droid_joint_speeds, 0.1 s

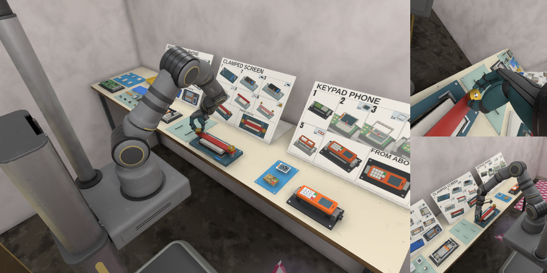R joints 23 39 35 106 22 47 -113, 423 139 64, 0 0 -100, -22 98 0, 22, tips 12 21 104, 20 55 105, 5 57 105. Torso joints 565. Base. Camera -132 -576 680, 51 62 -59, 73 -68 -9

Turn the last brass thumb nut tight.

[0.37, -0.55, 0.43, 1.00, 1.29, -1.66, 0.62, 0.90, 0.007, -0.014, 0.011, 0.009, 0.001, 0.011, 0.001, 0.012, 0.012, 0.000, 0.000, 0.000, 0.00]
